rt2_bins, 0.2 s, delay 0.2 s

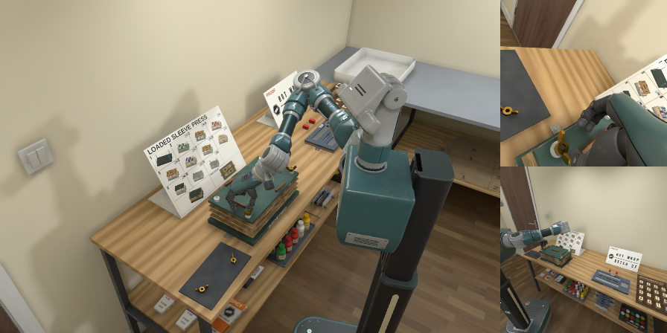R 421 -106 148, 0 0 -100, 98 21 0, 33, tips 15 26 123, 23 74 125, 6 74 125, -9 40 66, -22 39 60. Base. Camera 157 810 1062, 20 -76 -61, -97 -25 0

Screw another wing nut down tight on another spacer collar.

0 128 138 128 128 127 145 144 129 126 128 128 128 128 128 128 128 128 128 128 128 128 128 128 128 128
